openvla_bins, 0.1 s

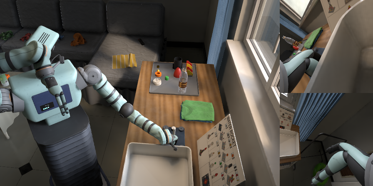R -296 42 902, 2 77 64, 53 53 -66, 81, tips 13 -10 103, 18 89 104, 3 90 105. L 208 333 1500, 2 77 64, -59 52 -61, 20, tips 12 -17 104, 13 -62 106, 6 -36 62. Base. Camera 1242, -2 -77 -63

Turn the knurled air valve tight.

128 128 128 128 128 128 255 128 128 128 128 128 128 128 128 128 128 128 128 128 129 129 57 128 126 128 128 130 128 128 128 128 128 128 128
